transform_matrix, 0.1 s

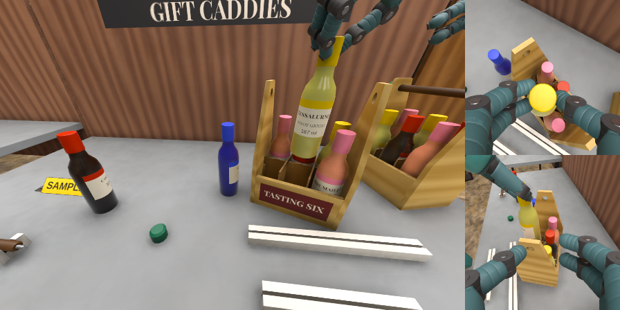R 476 -297 340, 18 84 -51, 98 -21 -1, 34, tips 0 -26 145, 12 25 146, -12 25 146. L 470 -132 318, 51 25 -82, 43 -90 -1, 18, tips 0 20 144, 12 -15 146, -12 -17 146. Base. Head 2 29. Camera 199 3 284, 88 2 -48, 3 -100 0
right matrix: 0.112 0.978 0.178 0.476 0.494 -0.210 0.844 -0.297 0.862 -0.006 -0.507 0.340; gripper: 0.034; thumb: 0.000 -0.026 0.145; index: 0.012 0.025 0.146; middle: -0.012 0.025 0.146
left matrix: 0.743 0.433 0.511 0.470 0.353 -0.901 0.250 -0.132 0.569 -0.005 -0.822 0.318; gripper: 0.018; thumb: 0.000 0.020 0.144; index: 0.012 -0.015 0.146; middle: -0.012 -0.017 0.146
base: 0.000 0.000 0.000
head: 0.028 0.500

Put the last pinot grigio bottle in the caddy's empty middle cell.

right thumb: 0.000 -0.025 0.145
left matrix: 0.748 0.433 0.504 0.471 0.353 -0.901 0.250 -0.132 0.562 -0.009 -0.827 0.308; gripper: 0.004; thumb: 0.000 -0.004 0.133; index: 0.012 0.005 0.137; middle: -0.012 0.002 0.138
head: 0.026 0.500
